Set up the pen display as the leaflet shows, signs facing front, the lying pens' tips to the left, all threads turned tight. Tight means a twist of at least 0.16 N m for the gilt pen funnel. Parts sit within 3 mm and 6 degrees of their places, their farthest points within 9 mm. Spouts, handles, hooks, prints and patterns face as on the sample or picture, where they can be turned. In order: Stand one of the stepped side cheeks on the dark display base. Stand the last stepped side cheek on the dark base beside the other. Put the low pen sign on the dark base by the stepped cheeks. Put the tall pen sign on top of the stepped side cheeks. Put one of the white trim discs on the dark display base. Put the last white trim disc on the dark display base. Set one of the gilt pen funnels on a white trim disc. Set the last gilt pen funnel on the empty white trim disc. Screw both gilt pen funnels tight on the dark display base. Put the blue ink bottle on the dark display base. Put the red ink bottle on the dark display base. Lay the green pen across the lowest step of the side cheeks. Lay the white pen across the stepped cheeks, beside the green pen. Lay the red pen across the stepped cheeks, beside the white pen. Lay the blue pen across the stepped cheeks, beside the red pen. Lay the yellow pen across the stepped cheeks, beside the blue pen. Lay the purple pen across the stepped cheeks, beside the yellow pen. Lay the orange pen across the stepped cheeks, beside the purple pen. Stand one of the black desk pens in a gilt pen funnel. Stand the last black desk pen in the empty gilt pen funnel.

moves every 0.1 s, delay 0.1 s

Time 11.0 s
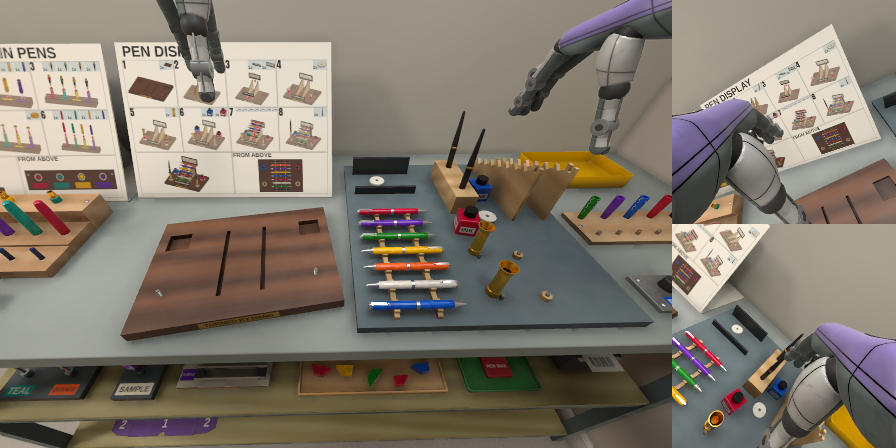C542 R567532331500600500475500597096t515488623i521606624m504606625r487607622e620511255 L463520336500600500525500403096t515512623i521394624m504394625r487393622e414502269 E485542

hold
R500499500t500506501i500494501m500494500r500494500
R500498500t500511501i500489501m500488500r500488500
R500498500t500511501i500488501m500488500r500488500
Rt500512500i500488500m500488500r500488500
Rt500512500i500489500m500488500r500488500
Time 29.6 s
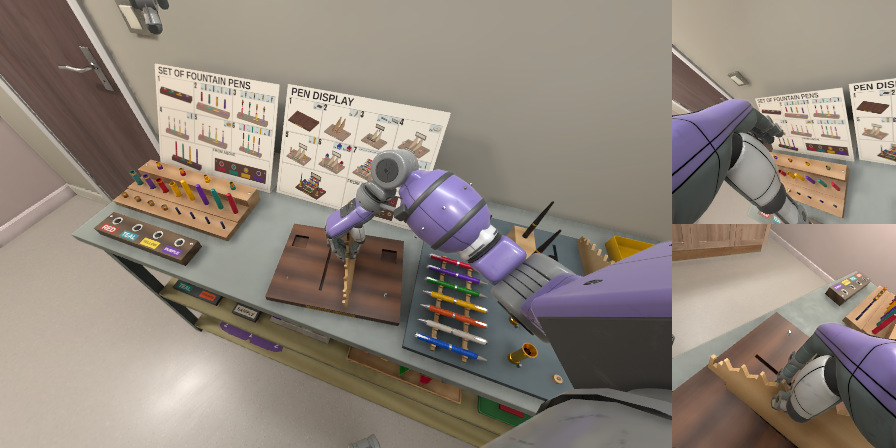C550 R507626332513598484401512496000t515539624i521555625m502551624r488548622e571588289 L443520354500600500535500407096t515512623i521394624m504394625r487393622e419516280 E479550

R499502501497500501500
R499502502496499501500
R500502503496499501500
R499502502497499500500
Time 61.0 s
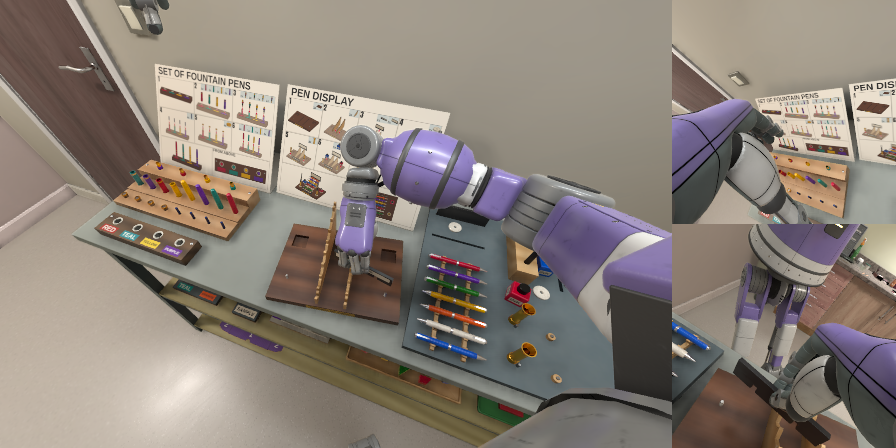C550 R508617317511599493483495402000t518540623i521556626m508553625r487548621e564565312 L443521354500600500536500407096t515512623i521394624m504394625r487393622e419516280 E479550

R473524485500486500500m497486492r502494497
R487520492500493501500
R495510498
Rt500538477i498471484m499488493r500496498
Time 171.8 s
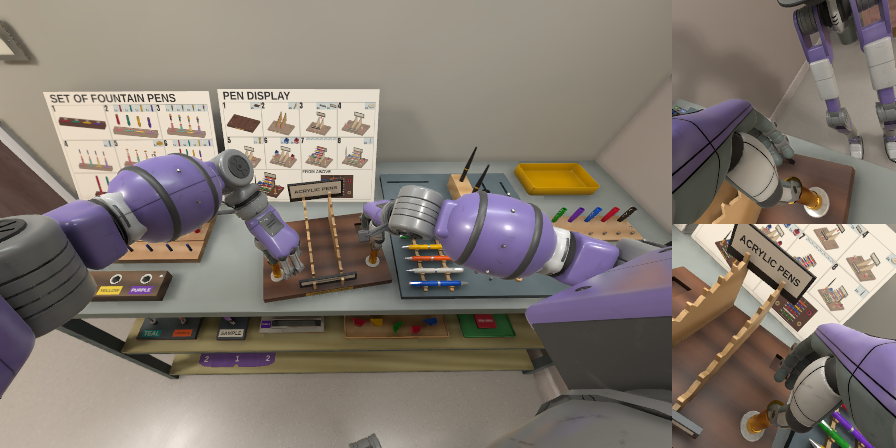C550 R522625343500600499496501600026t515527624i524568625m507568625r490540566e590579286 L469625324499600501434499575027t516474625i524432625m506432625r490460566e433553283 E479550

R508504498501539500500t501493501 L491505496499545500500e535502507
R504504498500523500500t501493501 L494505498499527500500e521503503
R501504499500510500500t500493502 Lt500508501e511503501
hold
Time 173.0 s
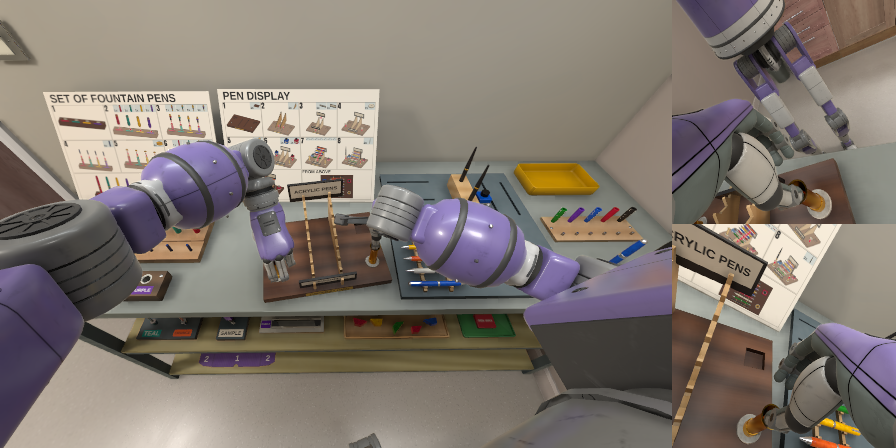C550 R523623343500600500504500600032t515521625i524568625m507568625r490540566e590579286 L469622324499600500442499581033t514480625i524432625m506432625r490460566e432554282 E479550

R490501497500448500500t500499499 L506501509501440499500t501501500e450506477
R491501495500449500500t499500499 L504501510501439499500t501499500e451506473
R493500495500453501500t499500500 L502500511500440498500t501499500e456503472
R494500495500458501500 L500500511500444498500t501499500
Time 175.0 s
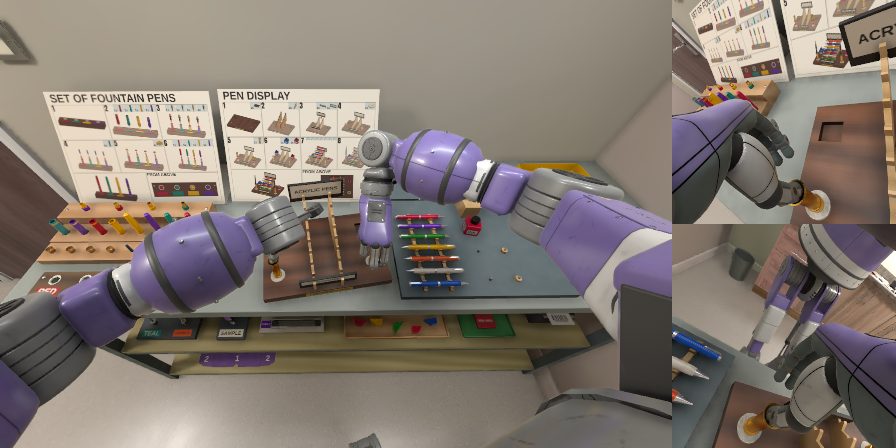C550 R523624332499600500496500400028t515525624i524568625m507568625r490540566e572564309 L461624332500600501580500439028t515475625i524432625m506432625r490460566e423572268 E479550

R497510500500514499500 L502514502499515501500
R494507501500530499500 L505513503499535500500
R492506502499542500500 L507513504499549501500e468488488
R491506504499551500500 L508512504499558501500e464482488
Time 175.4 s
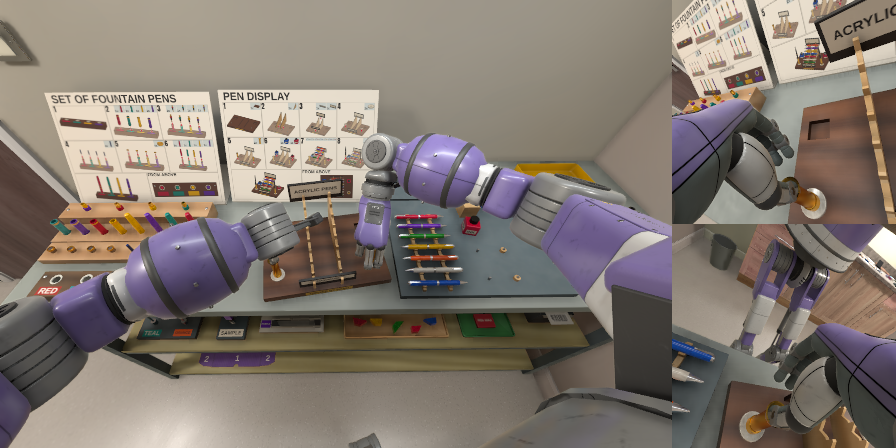C550 R520626333500600501461501408027t515526624i524568625m507568625r490540566e577566307 L463626334501600501548500412026t513473623i524432625m506432625r490460566e415569266 E479550

R492506507499553501500 L509512501499561501500t503503501e468479490
R493506508499554501500 L510512498500560501500e474477494
R495506510498555501500 L509512497500557500500t503503502
R497506510498554501500t501499501 L508512495500551500500t503504502
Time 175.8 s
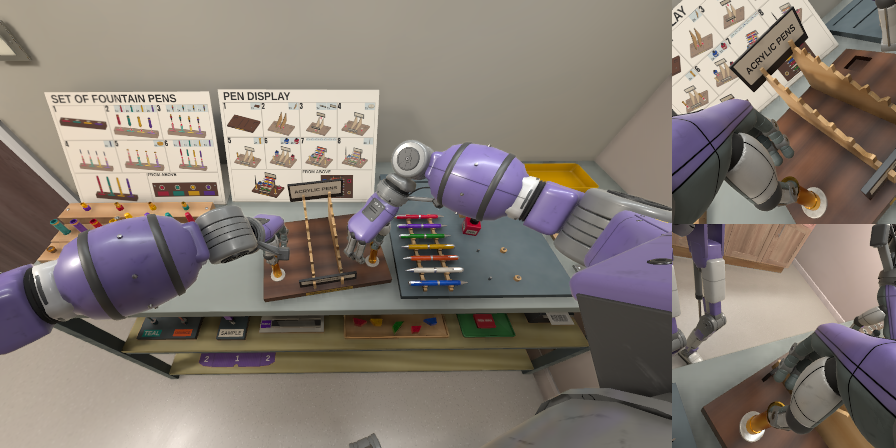C550 R517626336501600501408501461027t514526624i524568625m507568625r490540566e590565299 L468626334499600499467499406026t514473623i524432625m506432625r490460566e405557265 E479550

R498505510499550502500t501498501 L505511495500544499500
R500505509500544502500e521491485 L504511495500537499500t503505502
R501505508500540502500t502497501 L503509496500534499500
R502505507499536502500 L503508495500533500500t502506503
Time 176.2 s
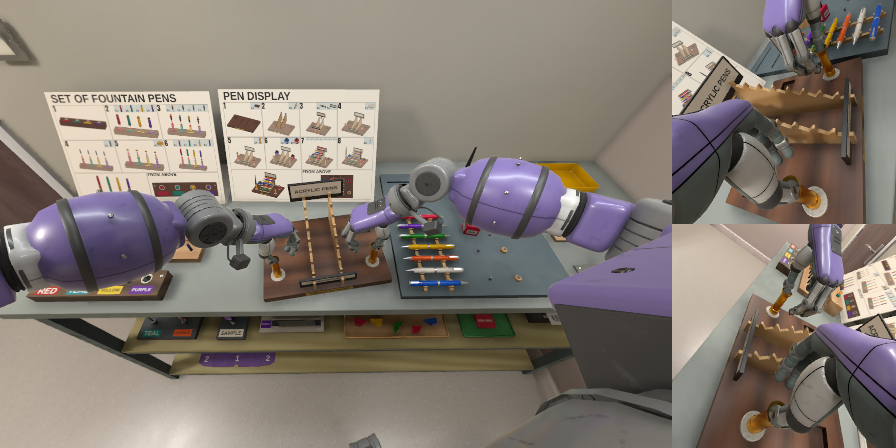C550 R517626339501600501403501524026t514527624i524568625m507568625r490540566e598562293 L470626333499600499422499437026t516473623i524432625m506432625r490460566e405548269 E479550

R502505506499534502500t502496501 L503506493500536499500
R503505506500534502500 L503504491500540499500t500507502
R504505505500536501500 L502502489500547499500t499508502
R506505505500540501500t502496501 L502500488500555499500t499509502
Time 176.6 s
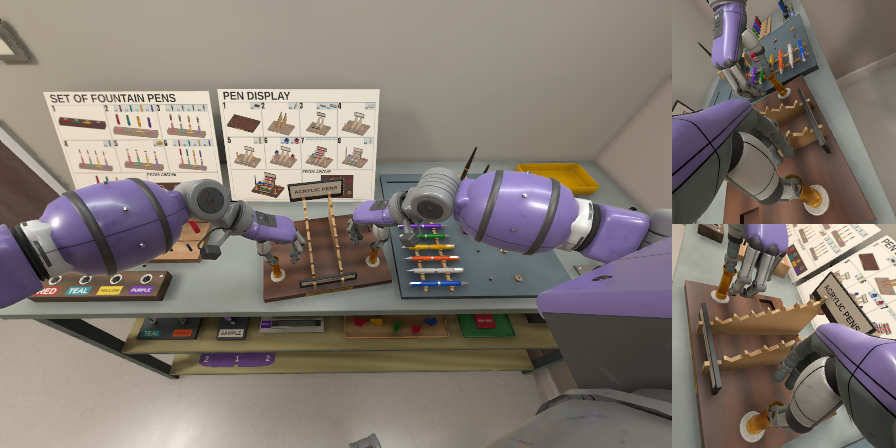C550 R519625341501600500426501567027t515527624i524568625m507568625r490540566e600564289 L471625329499600500401499488025t516472625i524432625m506432625r490460566e410554271 E479550

R507505504500546501500 L499499488500559499500t499509501e539503524
R509505504501550501500t502495501 L496499489500560499500t500509501e546496526
R510505503501554501500 L492499490499563500500e551494526
R511505501501554501500t502494502 L491498492499562500500t500507500e552494522
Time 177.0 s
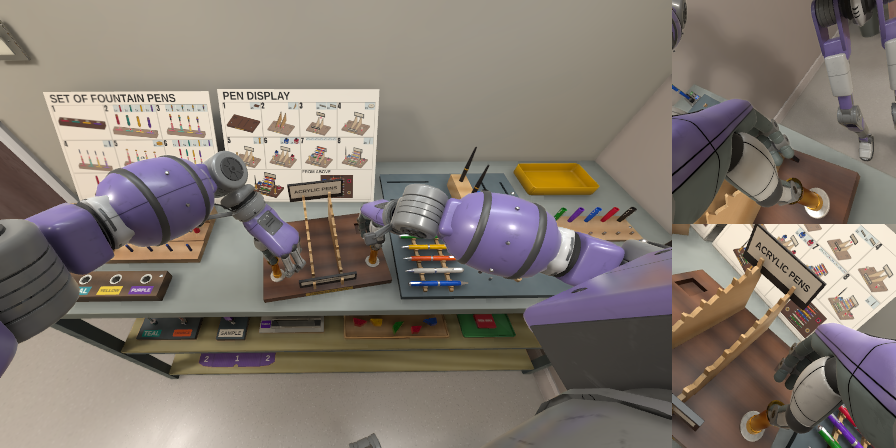C550 R522626343500600499486501599027t515526624i524568625m507568625r490540566e593576285 L470624324500600501427499568029t515475625i524432625m506432625r490460566e428553281 E479550

R509505498500548501500 L491499495499554500500e543498514
R507505497500540500500 L491498498500544500500e532499508
R504505498501524499500t501494501 L495500499499526500500t500505500
R501505499501509499500 L498500500499510500500t500504500
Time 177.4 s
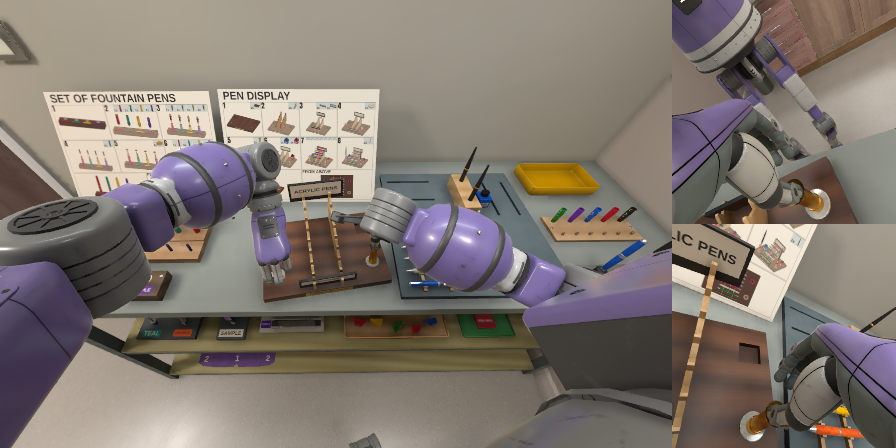C550 R525626343500600500539500592027t515526625i524568625m507568625r490540566e582586284 L466624323500600500480500598030t515477625i524432625m506432625r490460566e441553285 E479550

hold
R500505498500501500500 L500501501t500502500
hold
Lt500501500
R499500499
R499495499500498500500 Lt500501500
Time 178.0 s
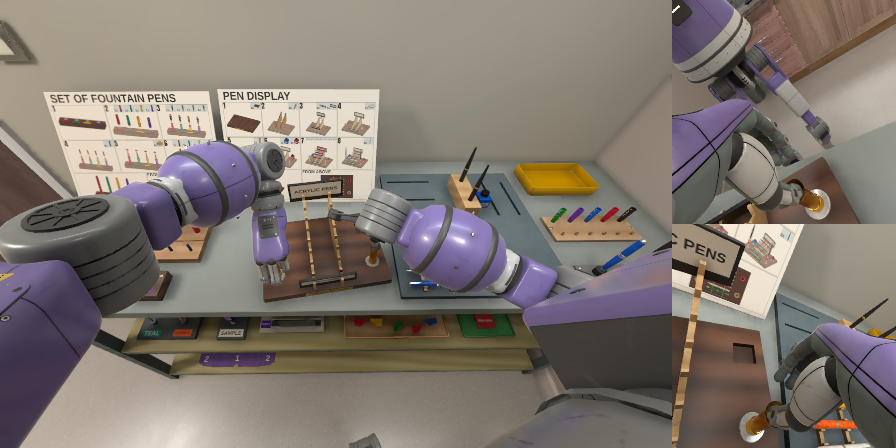C550 R525626343500600500541500591027t516526625i524568625m507568625r490540566e581586284 L466624323500600500482500598030t515477624i524432625m506432625r490460566e442553285 E479550

R497492500501486500500
R494493501501473500500t500495500 Lt500501500
R492497500500461500500 Lt500501501
R491500500500454500500 Lt500500501
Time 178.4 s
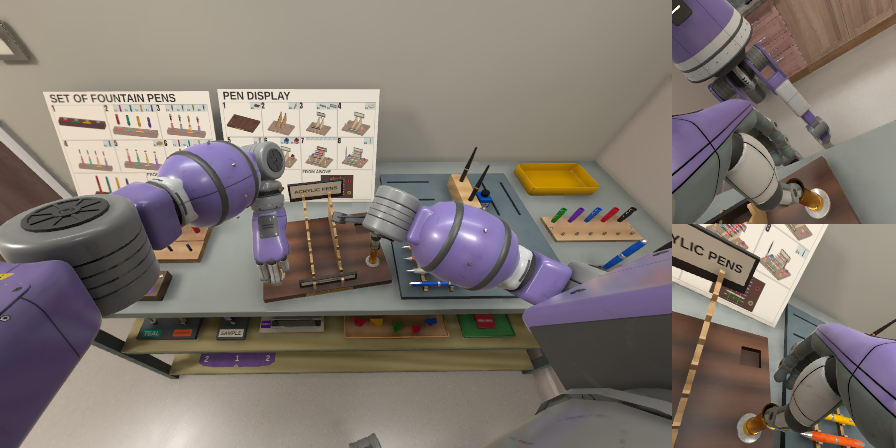C550 R523623343500600500515500599031t516522625i524568625m507568625r490540566e589580285 L466624323500600500482500598030t515476624i524432625m506432625r490460566e442553285 E479550

R491500498500450500500t499499500
R491500496500450500500t499500500 Lt500499500
R492500495500453501500t499501500
R494501495500459501500t499502499
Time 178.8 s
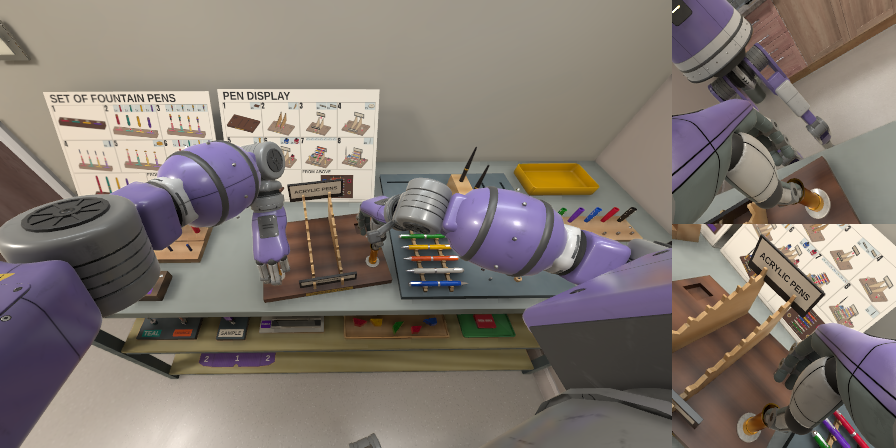C550 R520623342501600500446501584031t515523625i524568625m507568625r490540566e599567286 L466624323500600500482500598029t515476625i524432625m506432625r490460566e442553285 E479550

R496500495500463501500
R496500495499466501500t500502500
R497500495499468500500
R498501495500468500500
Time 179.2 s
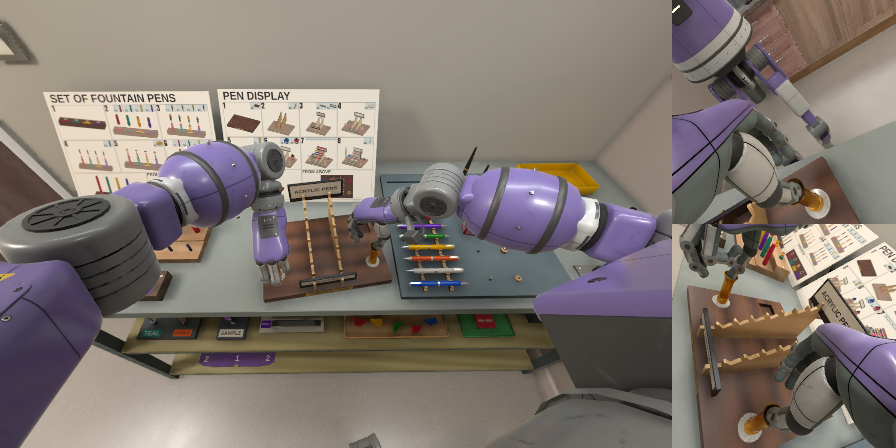C550 R518623340500600500411500546029t515525624i524568625m507568625r490540566e600561291 L466624323500600500482500598029t515475625i524432625m506432625r490460566e442553285 E479550

R499501494500466500500
R499501493500464500500
R499501492500459500500
R501502492500455500500
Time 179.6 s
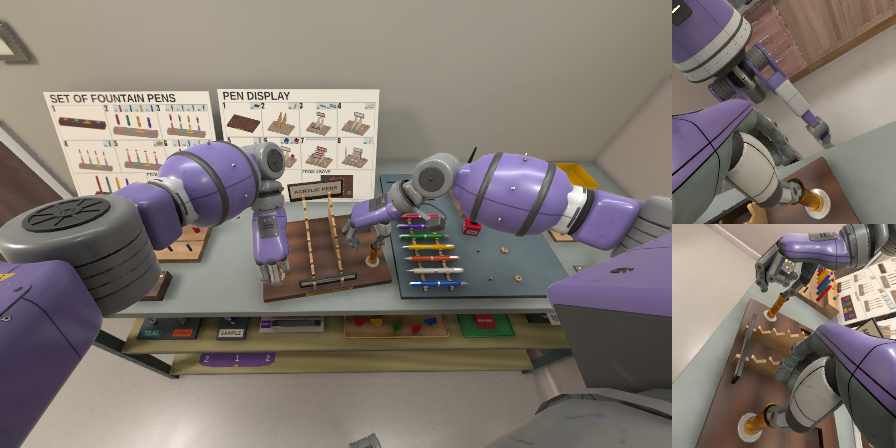C550 R517623337500600500400500497028t515525625i524568625m507568625r490540566e595563295 L466624323500600500482500598029t515475625i524432625m506432625r490460566e442553285 E479550

R502503493500457500500
R503505494500464500500
R502510496500479499500
R500515499500495499500
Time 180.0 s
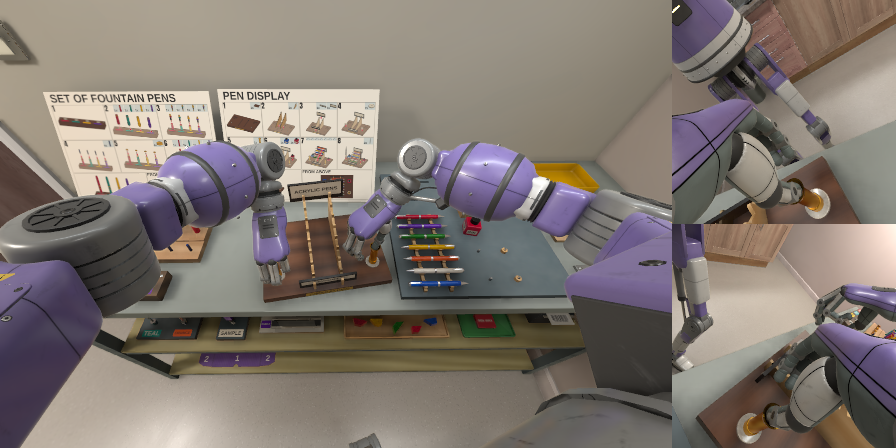C550 R518624334499600500417499444028t515525625i524568625m507568625r490540566e587566300 L466624323500600500482500598029t515475625i524432625m506432625r490460566e442553284 E479550

R499514502500513499500
R498515504499528500500
R499514506499540501500e522498484
R499514507499545501500 Lt500499499
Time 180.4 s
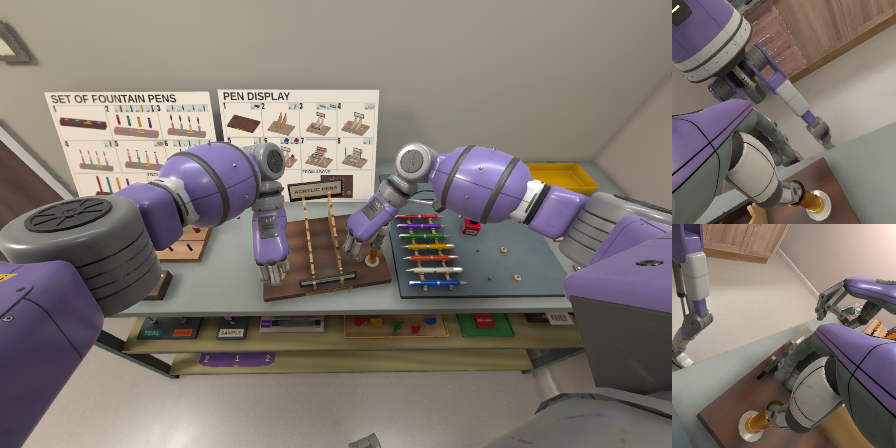C550 R517626337500600501406501465026t516527624i524568625m507568625r490540566e591565298 L466624323500600500482500598029t515476625i524432625m506432625r490460566e442553285 E479550

R500513507499544501500
R500513507499540502500t499496502
R501512506499536503500 Lt500498500
R502512506499533503500
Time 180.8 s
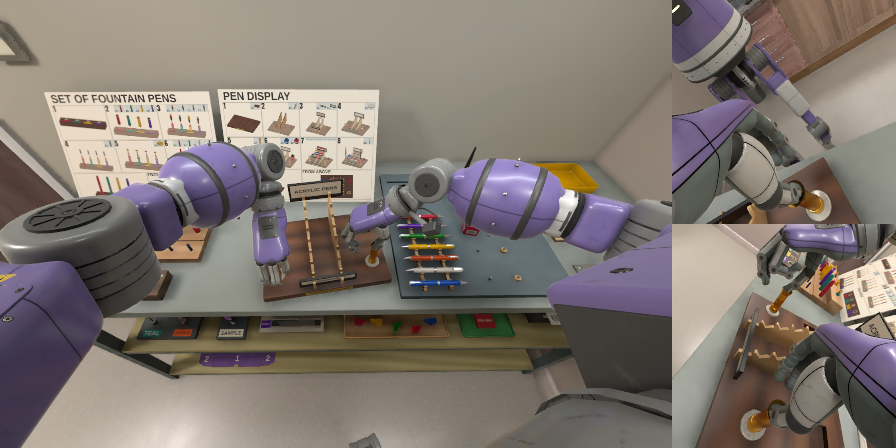C550 R517626340502600501403501525026t515527623i524568625m507568625r490540566e598562292 L466624323500600500482500598029t515476624i524432625m506432625r490460566e442553285 E479550

R503511505499533502500t500496502
R504509505500533502500
R505506505500537502500t500495502
R506503506500540501500
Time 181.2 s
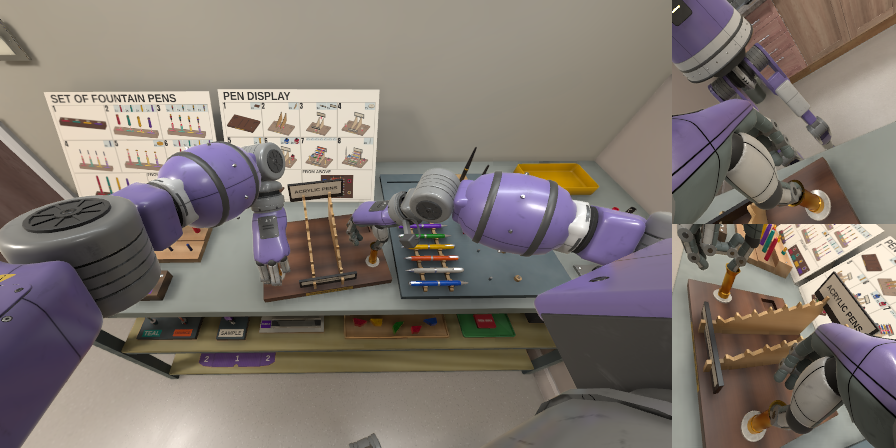C550 R519626342501600500429501570025t514528623i524568625m507568625r490540566e600566288 L466624323500600500482500598028t515475624i524432625m506432625r490460566e442553285 E479550

R507501506500545501500t501493502
R509498505501550501500t501493502
R510498502501552501500t501493502
R510498500501551501500e469531496 Lt500501500
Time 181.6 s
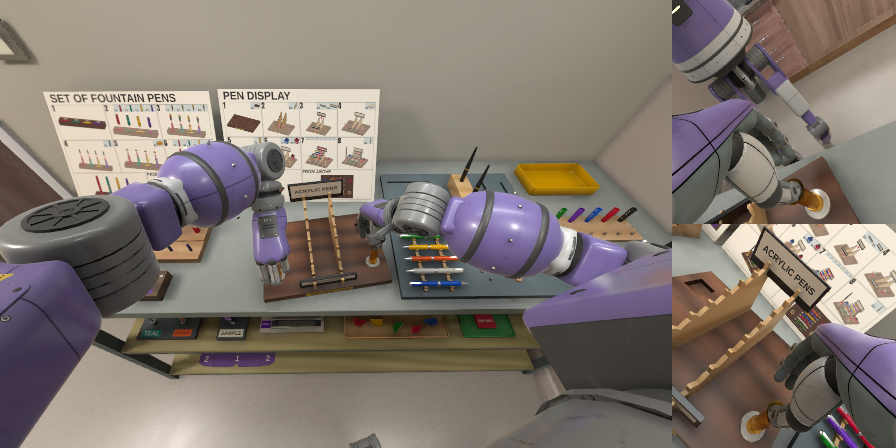C550 R522625343500600499480501598027t515526625i524568625m507568625r490540566e592578284 L466624322500600500482500598027t515474624i524432625m506432625r490460566e442553284 E479550

R509498499501546501500e468526499
R507499498501538500500e470521500
R504499498501523500500t500495500
hold
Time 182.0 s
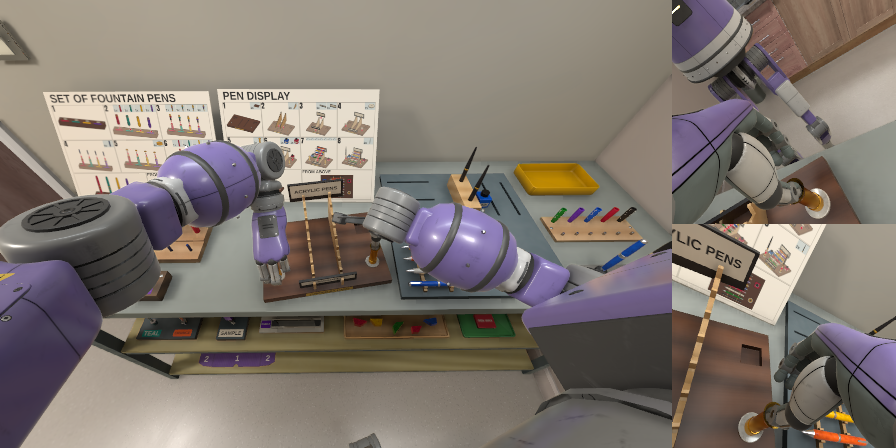C550 R525625343500600499538501592028t515525626i524568625m507568625r490540566e581586284 L466624323500600500482500598028t515475624i524432625m506432625r490460566e442553284 E479550

R500500499
R499501499500501500500t499497499
hold
hold
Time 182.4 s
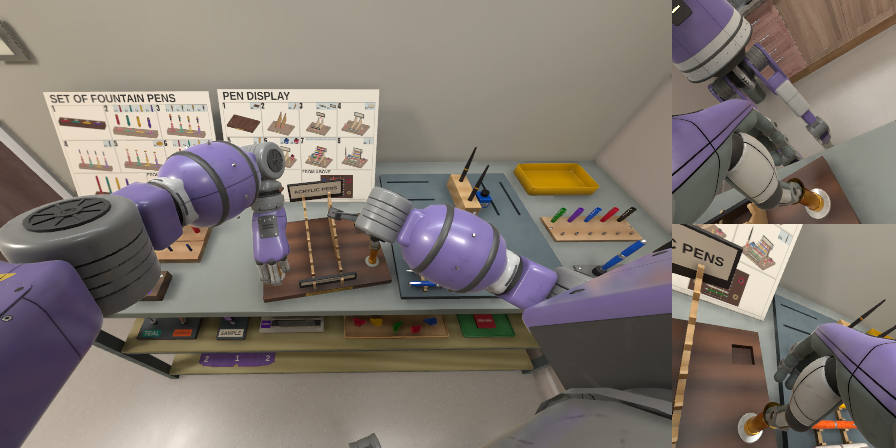C550 R525625343500600500542500591029t515524625i524568625m507568625r490540566e580587284 L466624323500600500482500598028t515475624i524432625m506432625r490460566e442553285 E479550

R500495500 L500496500
R500489500 L500490500
R501485500t500499500 L498486499501499500500
R503483501t501498500i500505500m500505500 L495485498500496500500
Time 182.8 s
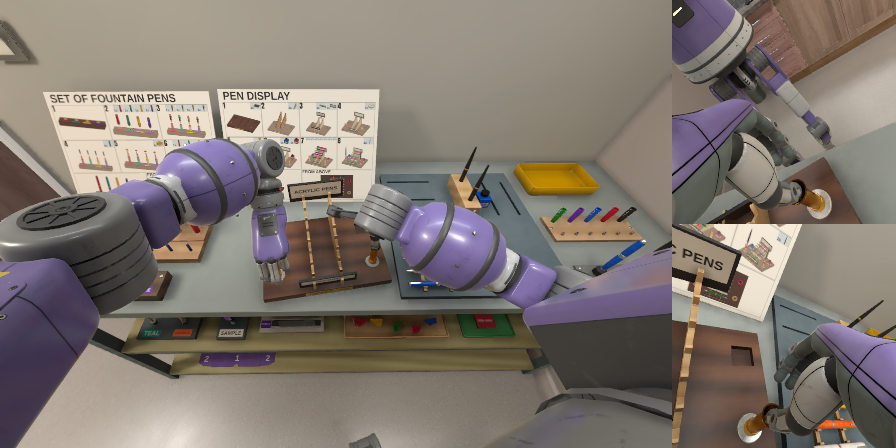C550 R525622343500600500542500591032t514521624i524568625m507568625r490540566e581586285 L466621323500600500482500598028t515475624i524432625m506432625r490460566e439551285 E479550

R510475505501498499500t501493500i500510500m500510500 L485482496500487500500
R519468511501497499500i500510500m500510500 L474478494500477500500
R532465518502495499500 L459474491500465500500e435488476
R542469523502493499500 L451473488500458499500e429487465
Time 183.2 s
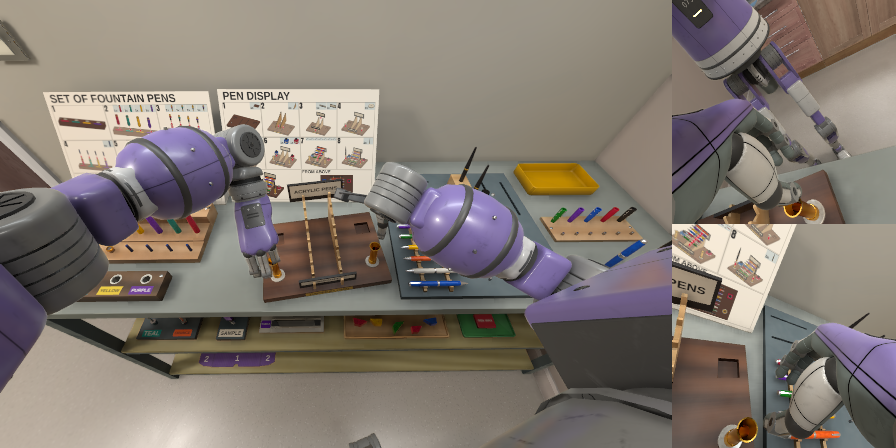C550 R531610346500600501539499592047t515516624i524578625m507578625r490540566e587580287 L458612321499600501458499591028t515475624i524432625m506432625r490460566e420547279 E479550

R549474526502492499500 L446473486500453499500e430488454
R553478528503492499500 L444473486499451499500e437489446
R555484529503492499500 L443474486499451499500e445489442
R554489529503491499500 L444476486499451499500e454488439
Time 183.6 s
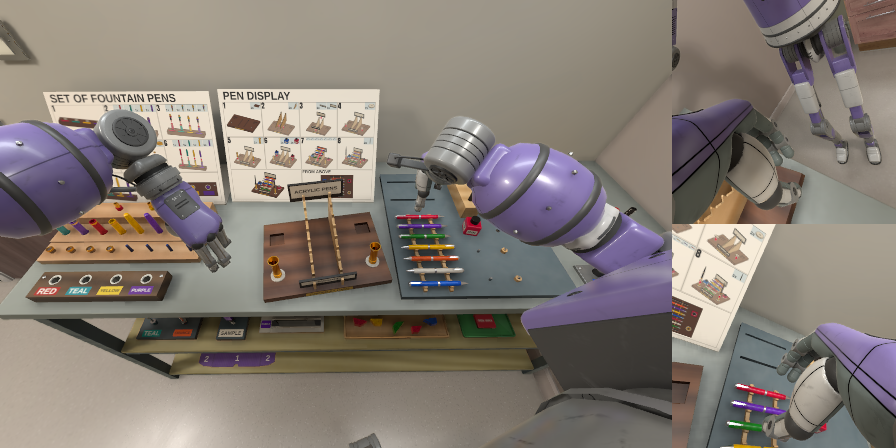C550 R552599357501600505528495596049t515515624i524579625m507579625r490540566e604564283 L436601315500600500410500544028t515475624i524432625m506432625r490460566e393542258 E479550

R556491530504491499500 L442476486500449500500e461486436
R556494530504491499500 L442478486500450500500e470485436
R556499530504491499500 L442479486500450500500e477486437
R555503530504492500500 L442480486500450500500e484486441
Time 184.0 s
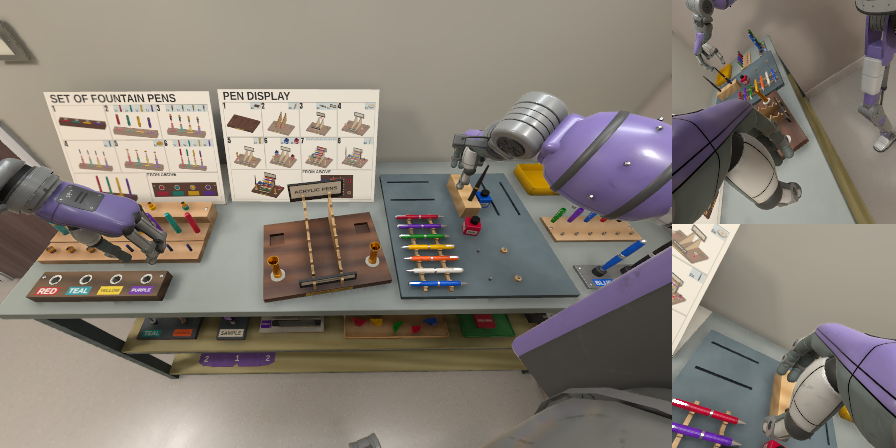C550 R578596372501599511513489599049t515515624i524579625m507579625r490540566e614548278 L408590309500600500407500463028t515475624i524432625m506432625r490460566e379536231 E479550

R554509530504492500500 L442481486500449500500
R554516530504492499500 L442481486500449499500
R547529526503493499500 L448485487500454499500
R538540522503494500500 L455488489500460500500
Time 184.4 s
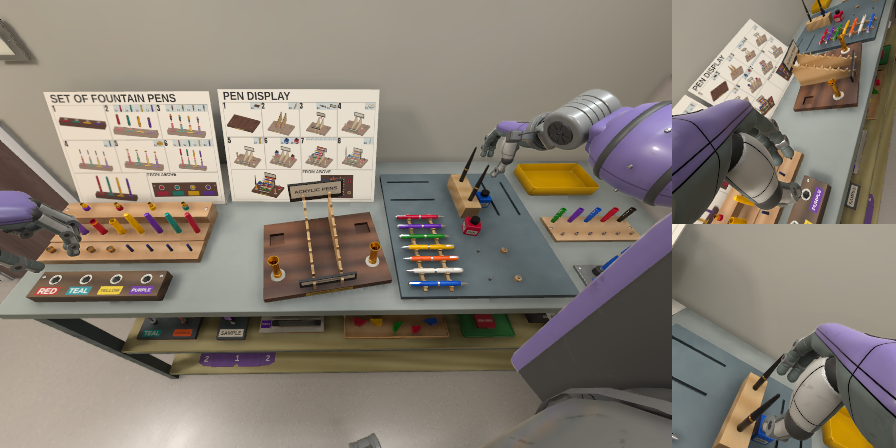C550 R601602384500599516502484599049t515515624i524579625m507579625r490540566e612549279 L384582303500600500455500411028t515475624i524432625m506432625r490460566e377531210 E479550

R521550514502496500500 L468493493500471500500
R507553506 L479496496500482500500
R499542501 L491499498499492500500
R497528500 L497500499
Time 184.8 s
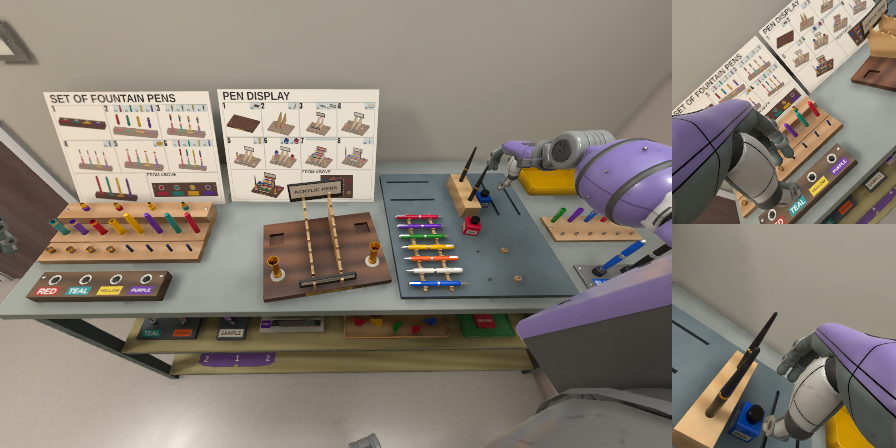C550 R607620387499599517498483598049t515515624i524579625m507579625r490540566e605562283 L375580301500600501483501402028t515475624i524432625m506432625r490460566e377530204 E479550

R498514500
L501501500500500500500
hold
hold
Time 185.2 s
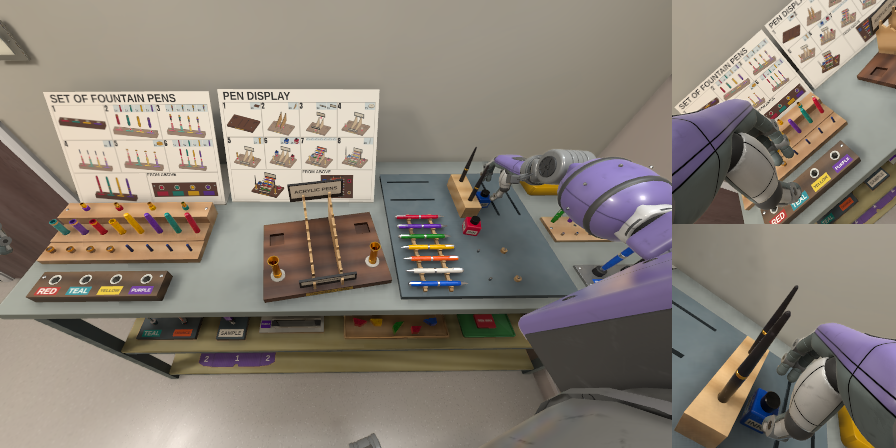C550 R607625387499598517498483598049t515515624i524579625m507579625r490540566e603564284 L374580301500600500484500401028t515475624i524432625m506432625r490460566e377530204 E479550

R500505501500498500500
R500511502500496500500
R500517502 L500500500
R499521501500498500500
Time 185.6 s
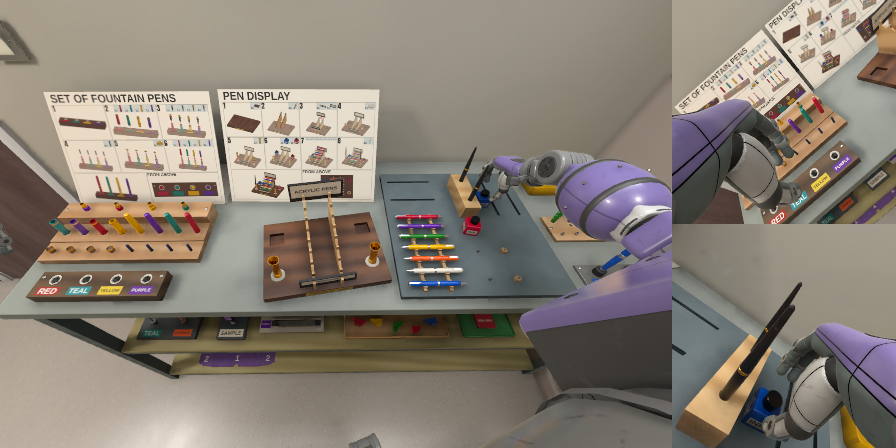C550 R607628388499598517495483598049t515515624i524579625m507579625r490540566e601566285 L374580301500600500484500401028t515475624i524432625m506432625r490460566e377530204 E479550

R500519500
R500514500t500503500i500498500m500498500
R500508500t500506500i500495500m500495500
hold
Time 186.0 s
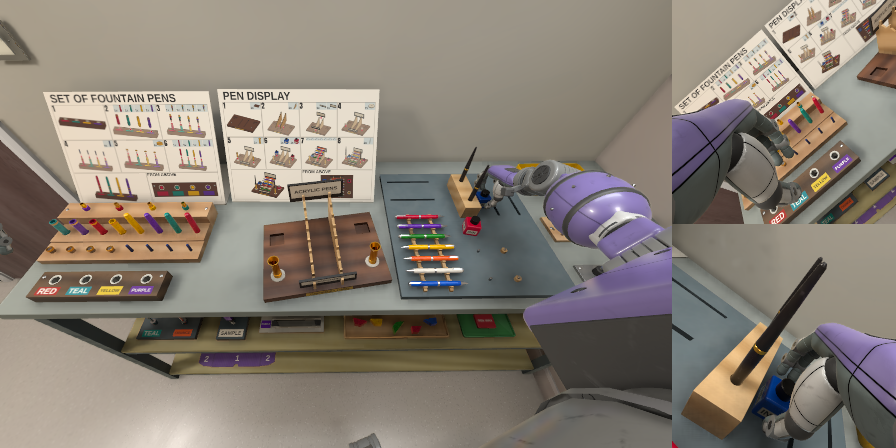C550 R607635388499598517494483598047t515516624i524578625m507578625r490540566e597569287 L374580301500600500484500401028t515475624i524432625m506432625r490460566e377530204 E479550

Rt500504500i500496500m500495500
Rt500504500i500496500m500495500
Ri500496500m500495500
Rt500504500i500496500m500495500
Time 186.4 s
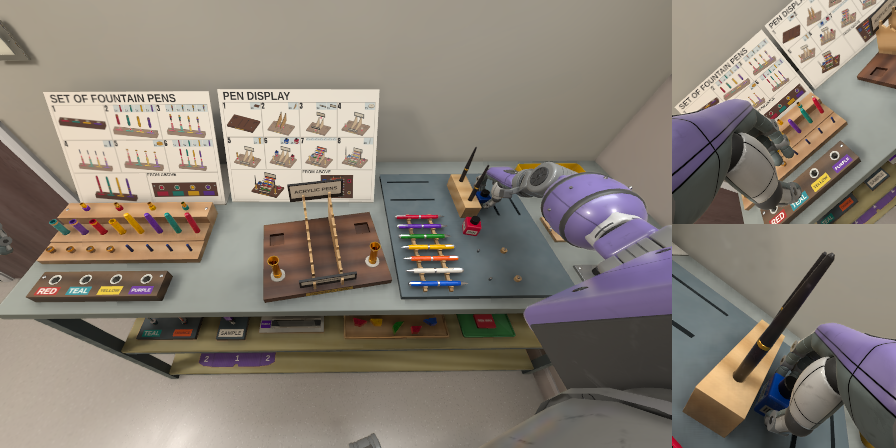C550 R607635388499598517494483598036t515521624i524572625m507572625r490540566e597569287 L374580301500600500484500401028t515475624i524432625m506432625r490460566e377530204 E479550

Rt500499500i500496500m500501500
Rt500504499i500499500m500498499
Rt501515497i499495499m499494498r500500498
Rt502525494i499491498m499489497r500500497
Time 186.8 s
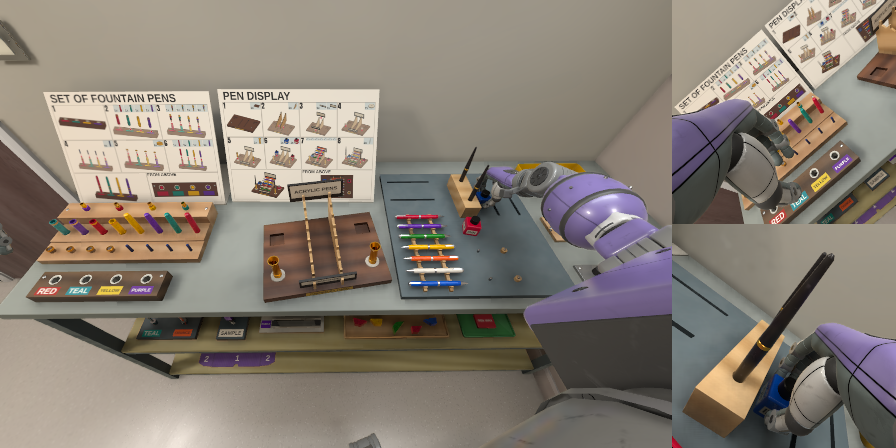C550 R607635388499598517494483598034t515521624i524570625m507571625r490540566e597569287 L374580301500600500484500401028t515475624i524432625m506432625r490460566e377530204 E479550

Rt502526492i498489497m499488496
R500499500i498487497m500486496r500500497
R500493500t501525492r500500497
R500483500i499486497
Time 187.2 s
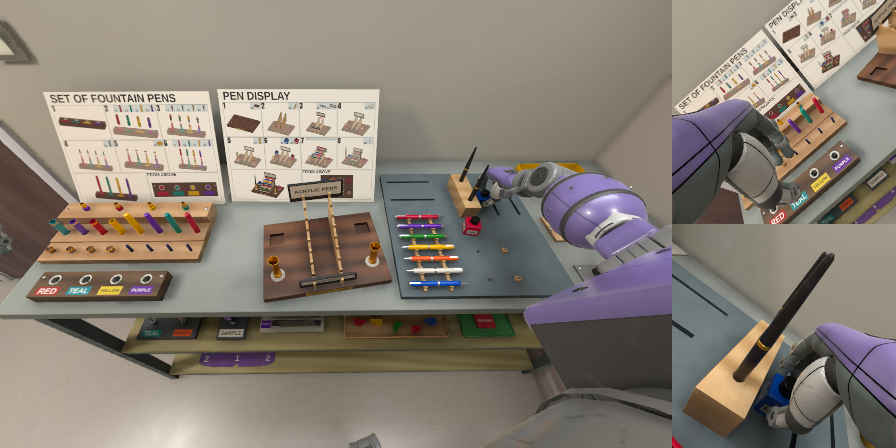C550 R607635388499598517494483598030t516525624i523570625m506569625r490540562e598569287 L374580301500600500484500401028t515475624i524432625m506432625r490460566e377530204 E479550

R501467500r500501497
R501452499
R501439499
R499436499i499488496m499487495r500501498
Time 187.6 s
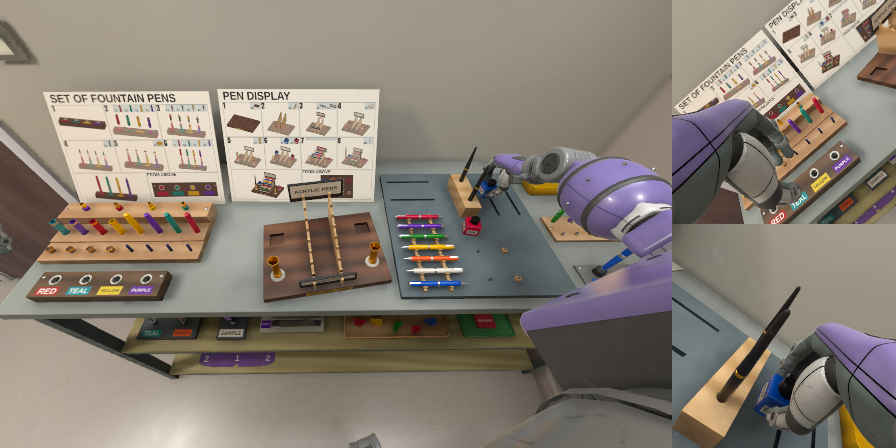C550 R607619388499598518494482598030t515524624i524569625m507569625r490541559e606559283 L374580301500600500484500401028t515475624i524432625m506432625r490460566e377530204 E479550

R492437498
R482444496e516461495
R465458492500499500500i498488497r500501499
R448472488
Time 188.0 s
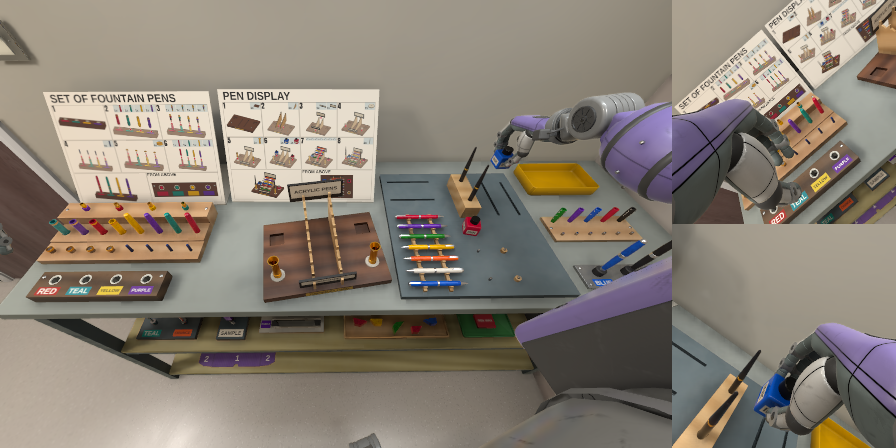C550 R599592386499598518493482598030t515524624i524569625m506569625r490542557e613543281 L374580301500600500484500401028t515475624i524432625m506432625r490460566e377530204 E479550

R438482485500499501500
R436488485500498501500
R435493486
R435495486
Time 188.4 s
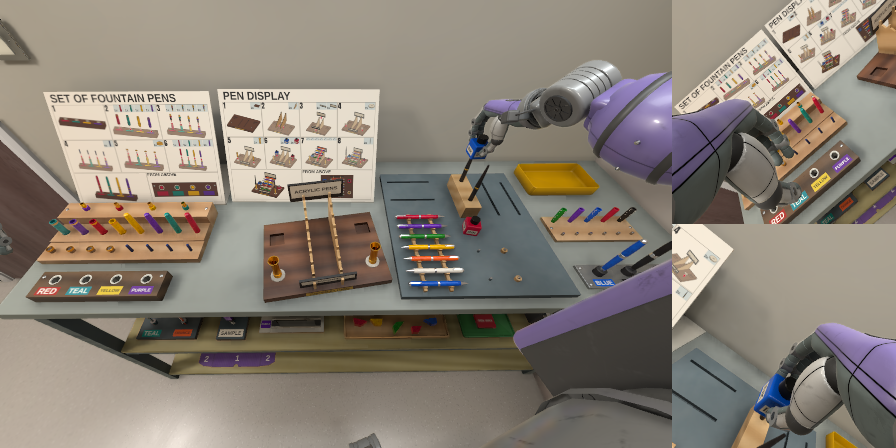C550 R576587381499598518492482598030t515524624i523569625m506569625r490543556e612546282 L374580301500600500484500401028t515475624i524432625m506432625r490460566e377530204 E479550

R433497485500499501500
R433499485500498500500
R434501485500498500500
R434502485500498500500
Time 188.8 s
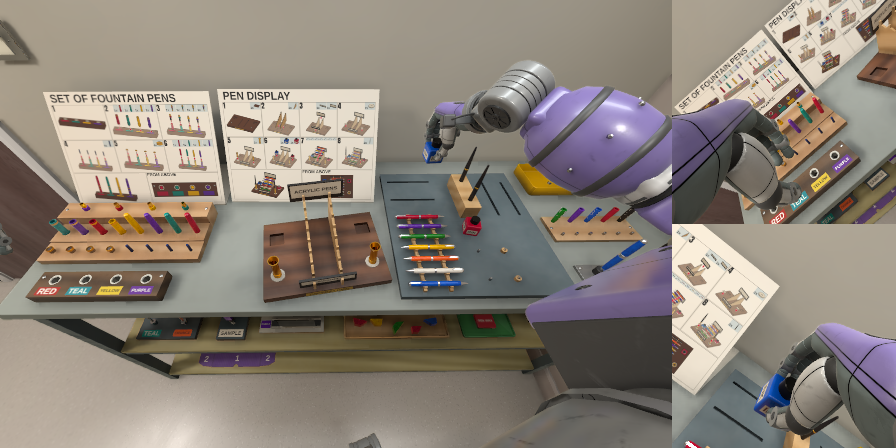C550 R548586374499598517490482598030t515524624i523569625m506569625r490543556e601560290 L374580301500600500484500401028t515475624i524432625m506432625r490460566e377530204 E479550

R434504485
R435505485500498501500
R434506484
R436507485
